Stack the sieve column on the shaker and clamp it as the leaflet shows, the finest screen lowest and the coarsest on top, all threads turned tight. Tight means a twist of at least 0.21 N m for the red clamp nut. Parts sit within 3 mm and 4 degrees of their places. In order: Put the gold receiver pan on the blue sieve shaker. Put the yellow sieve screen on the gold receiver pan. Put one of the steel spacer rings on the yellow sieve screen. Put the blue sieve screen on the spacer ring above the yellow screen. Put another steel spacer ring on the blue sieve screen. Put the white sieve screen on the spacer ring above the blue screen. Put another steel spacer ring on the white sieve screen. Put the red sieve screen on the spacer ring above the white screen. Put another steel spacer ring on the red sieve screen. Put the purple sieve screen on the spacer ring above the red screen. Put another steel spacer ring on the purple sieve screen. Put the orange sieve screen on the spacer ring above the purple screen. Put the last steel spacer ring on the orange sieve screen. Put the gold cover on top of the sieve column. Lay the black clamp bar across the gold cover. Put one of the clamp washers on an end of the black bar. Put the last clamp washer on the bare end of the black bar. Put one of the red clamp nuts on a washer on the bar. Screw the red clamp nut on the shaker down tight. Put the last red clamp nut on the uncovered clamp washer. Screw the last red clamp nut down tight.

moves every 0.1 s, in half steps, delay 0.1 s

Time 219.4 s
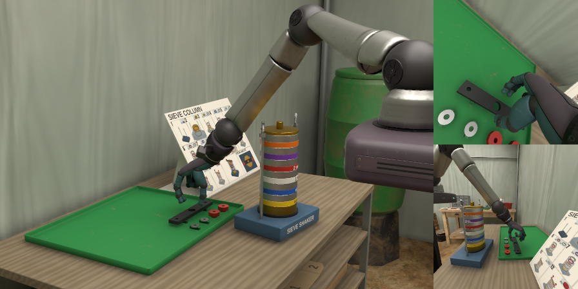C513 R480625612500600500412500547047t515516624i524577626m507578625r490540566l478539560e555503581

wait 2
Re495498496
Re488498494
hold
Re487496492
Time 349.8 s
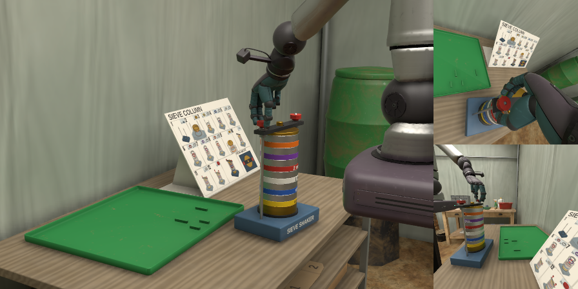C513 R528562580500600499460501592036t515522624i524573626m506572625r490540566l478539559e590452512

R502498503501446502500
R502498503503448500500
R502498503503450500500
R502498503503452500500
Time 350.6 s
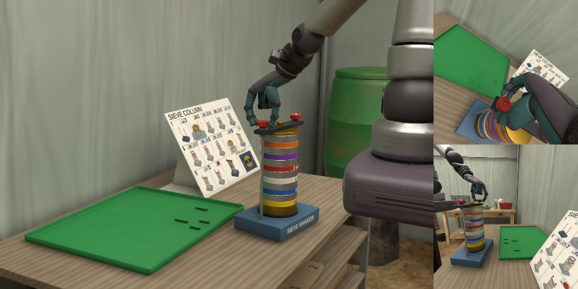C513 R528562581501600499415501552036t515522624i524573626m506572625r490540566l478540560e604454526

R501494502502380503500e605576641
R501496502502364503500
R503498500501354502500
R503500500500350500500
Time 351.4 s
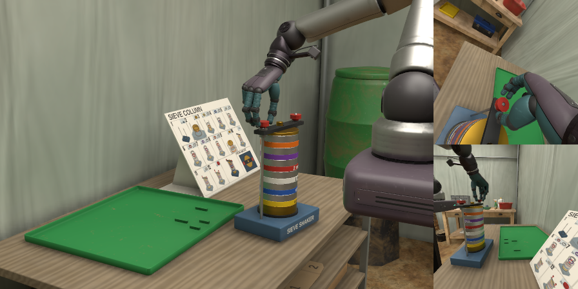C513 R528561581499600501432500427033t515523624i524571626m506571625r490540566l478540560e618480566

R500502497499440498500t500498500i500494500m500495500
Rt500499500i500498500m499500500
Rt500507499i499495499m500498499r500500499l500500499
Rt501514497i499493498m500496498r500500497l500500497
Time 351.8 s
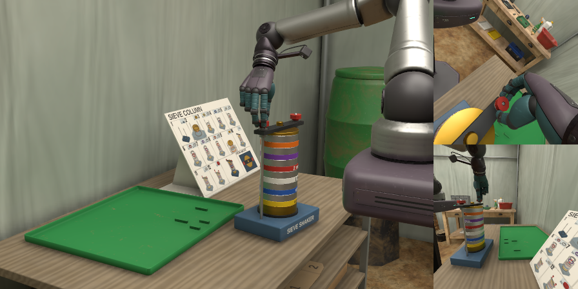C513 R528562581499600499468499405027t515524624i524566626m506565625r490540566l478540560e611487574

R502500499502500499500t501514497m500495498l501500497
Rt501511498r500500497
Ri499493498r500500497l501501498
Rr500500497l501500498
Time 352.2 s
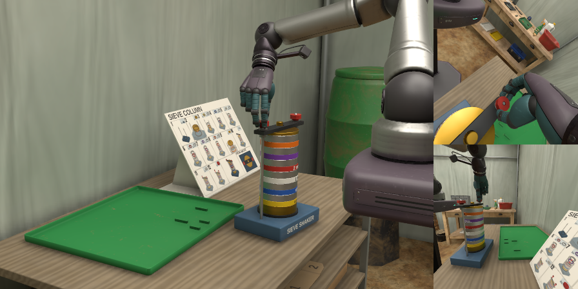C513 R528562581500600500469500405024t515527624i524566626m506565625r490540563l479540557e610487574

R502500499500506500500r500500497l500500498
R502500499500528500500t501510497r500500497l500500498
R503500498500556500500
R502498496500594500500t501511497i498492498r500501498l500501498
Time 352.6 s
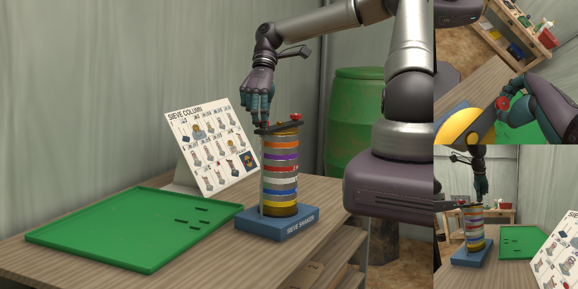C513 R528562581500600500466500406024t515527624i524566626m506565624r490540559l479540554e611487573

R502498496501622502500i498493498l500501498
R500498497501640502500t503512497i498492498r500501498
R500498497501648502500t504514496i499491497m500495498r499501499l500501499
R500498497498652501500t504516496m500494498
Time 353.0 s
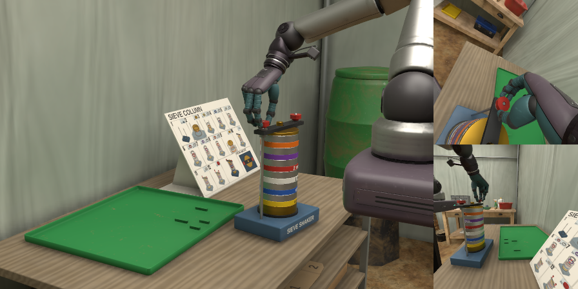C513 R528562581500600500420500440024t514527624i524566626m506565624r490541557l478541552e619476561

R502498499498650501500r500502499
R503500498500638503500
R503500498501624502500t505516496
R502500496503606500500
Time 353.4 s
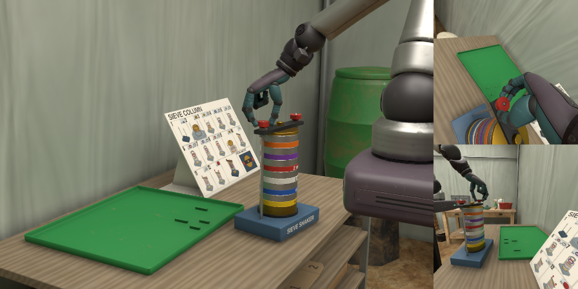C513 R528562581500600499403500525023t513527624i524565625m506565624r490543556l478542551e610457532

R502498496503584500500
R502498496501566502500
R500498497501554502500e449490441
R500498497500550500500
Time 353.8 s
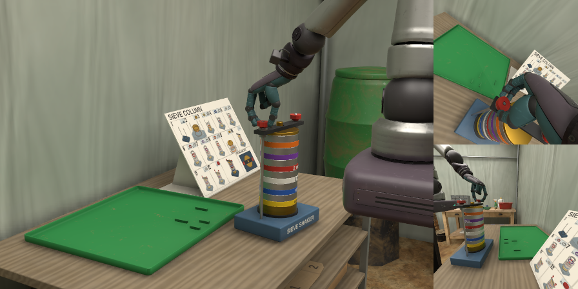C513 R528562581500600500422500563023t514527624i524565625m506565624r490543556l478542551e597452519

R499498496500548500500
R499498496500548500500
R499498496500552500500
R500498497500558500500t506515496
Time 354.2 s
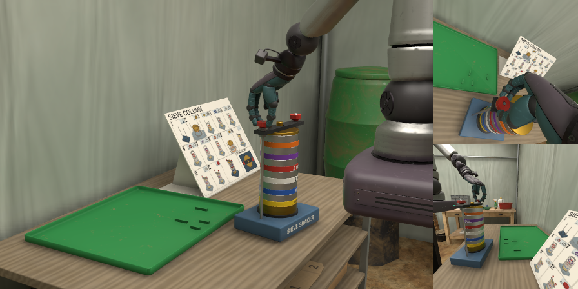C513 R528562581500600499442501581023t514527624i524566625m506565624r490543556l478542551e592451513

R500498497502562499500
R499498498502564499500e475502504
R499498498502576499500
R499498498502600499500i498489497
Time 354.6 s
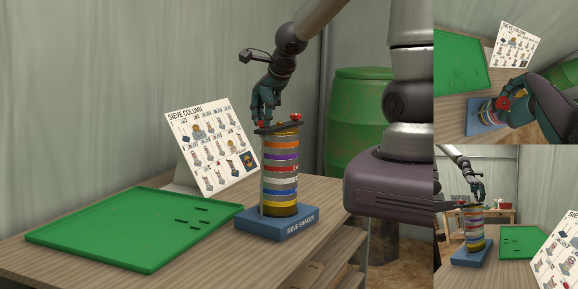C513 R528562581500600499471501596023t515528624i525567625m506566624r490543556l478542551e589452512

R499498498502624499500
R499498498502642499500
R497498500502650499500
R499498498500652497500
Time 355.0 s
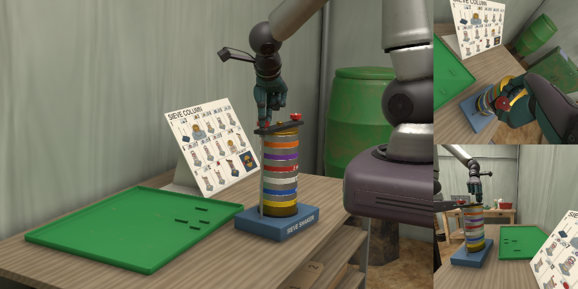C513 R528562581499600499531501595023t515527624i525566625m506565624r490543556l478542551e580453517

R499498498500652497500
R499498498498652497500
R499498498498644497500e426548565
R499498498498622497500
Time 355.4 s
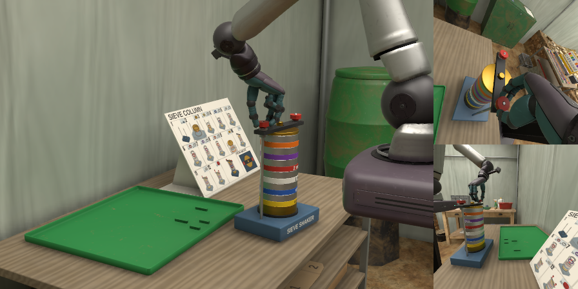C513 R528562581499600500595501532023t515527624i524566625m506565624r490543556l478542551e562461529

R499496498499592498500
R500496500499556498500
R500496500500520500500t503509498i498494499m500497499
R500498500500482500500t500502500i500499500m500499500
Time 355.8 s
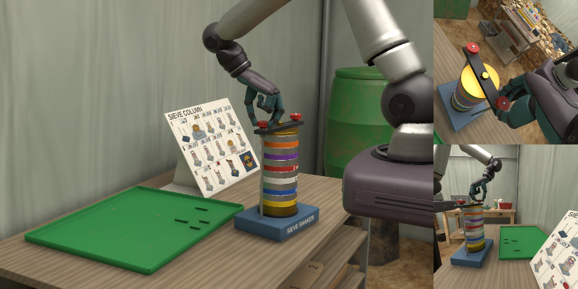C513 R528562581500600500599500484023t515527624i524566625m506565624r490543556l478542551e558465534

R500498500500444500500t500498500i500501500m500502500
R502498499500406500500t500496500i500503500m500503500
R502498499500376500500t500495500i500504500m500504500e553462453
R502498499500360500500t500497500
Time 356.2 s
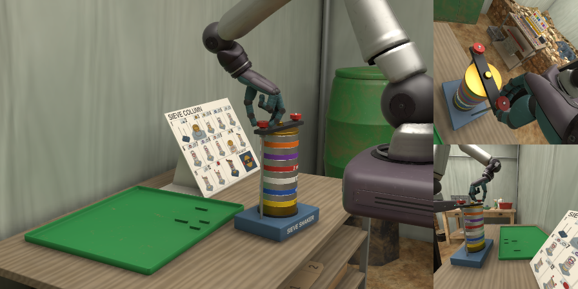C513 R528562581499600500599501515030t515524624i524569626m506568625r490543556l478542551e562461529

R502498499502354499500m500502500r500500501l500500501
R502498499502352499500m500502500r500500503l501498503
R502498499502350499500t500499500i499501499r500499503l500499502
R502498496502350499500r500498506l500498505
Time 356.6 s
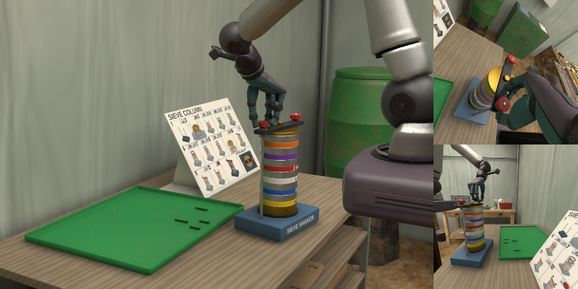C513 R528562582499600500558501581034t515522624i525572626m506571625r490542558l479541553e575454520

R502498496502358499500r499499504
R504498495502380499500m501501500r499500504l500500503
R503498498501402502500r500500502l501500502
R503500498501418502500r500500502
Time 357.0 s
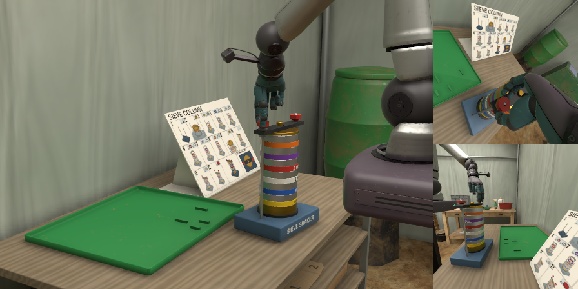C513 R528562581500600499494501600036t515521624i524572625m506572625r490541563l478539557e585452514

R503500500501428502500r500500502e531498495
R503498500501438502500l500500501
R502496503501446502500r500499501
R502496503501450502500r500499501
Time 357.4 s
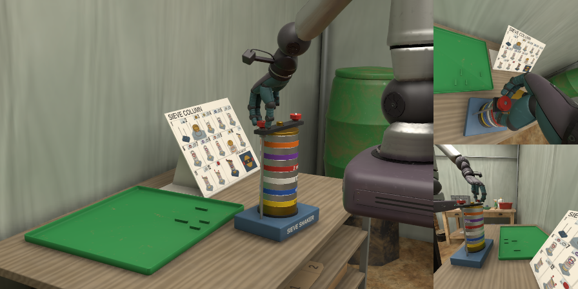C513 R528562580500600499454501589036t515521624i524573625m507572625r490541565l479539559e590451512

R502498503503454500500
R502500503503456500500
R502500503501456502500
R501500502500450500500
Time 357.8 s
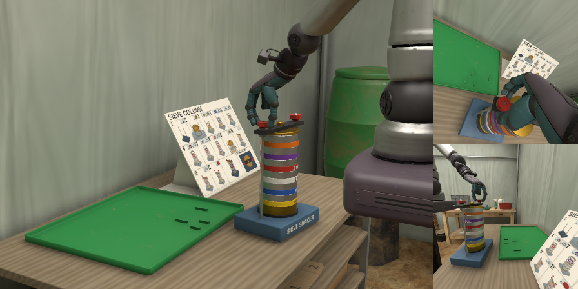C513 R528562581500600500433500574036t515521624i524573625m507572625r490540566l478539559e593452514

R501498502500440500500
R500496500500428500500
R501496502500422503500
R501496502500404503500
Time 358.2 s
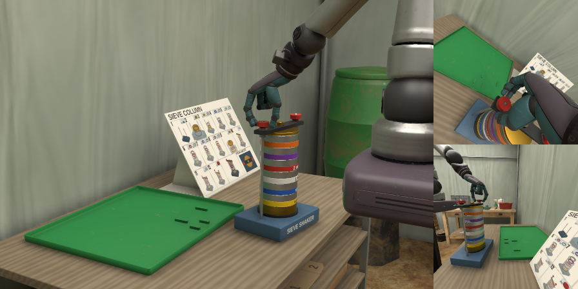C513 R528562581501600500411501546036t515521624i524573625m507572625r490540566l478539559e605455527

R501496502500384503500
R501498502501366502500
R503498500501356502500
R504500502501352502500
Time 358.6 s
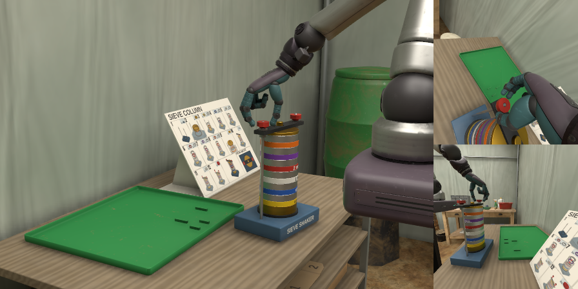C513 R528562581500600500400500494036t515521624i524573625m507572625r490540566l478539559e615463543

R503502500500352500500t500502500i500499500m500498500
R503502500499368498500t500504500i500496500m500496500
R503502500499390498500t500504500m500496500
R502502499499426498500t500504500i500496500m500496500
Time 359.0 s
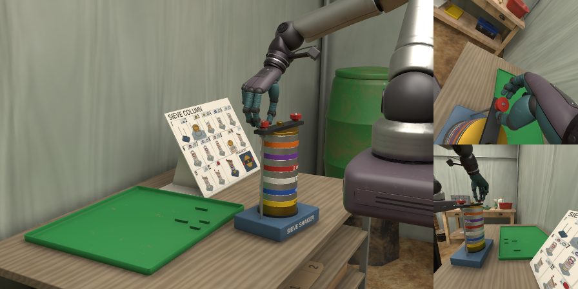C513 R528562581499600501435500424033t515523624i524571625m507570625r490540566l478539559e615478565

R502502496499458498500t500499500i500496500m500496500
R502500496m500496500
R502500496i500501500m500495500
R502500499500516500500t500506499i500499500m499500500r500500499
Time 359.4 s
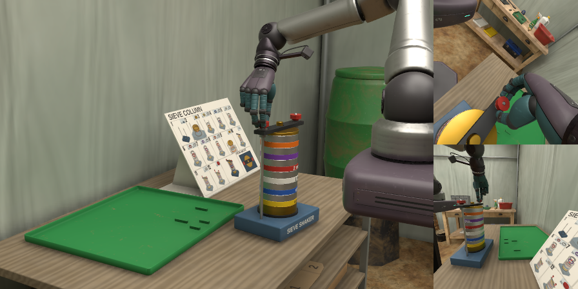C513 R528562581500600500463500407028t515523624i524566625m507565625r490540566l478539559e610484571

R502500499500540500500t501512498i499496499m499497498r500500497l501500498
R503498498500576500500t500509498i500497499
R502498496500608500500m500496498r500500497l501500497
R502498496500632500500t501509498i499496499m500495498r500500497
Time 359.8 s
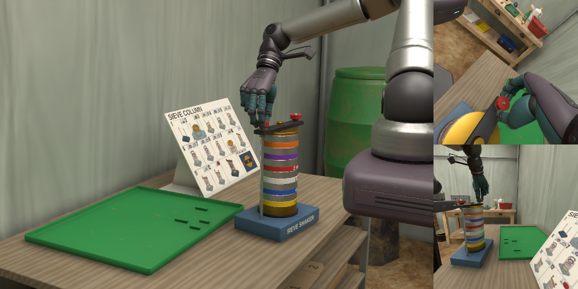C513 R528562581500600500441500419025t514526624i524566625m506566625r490540564l479539557e615479565

R500498497500642500500t502511498m500494498r500500497l501500498
R500498497501648502500t503513497i499495499r500500497l500500498
R500498497501650502500t503515497m500493498r500500497l500500498
R500498497501638502500t503516496i499494499l500500498
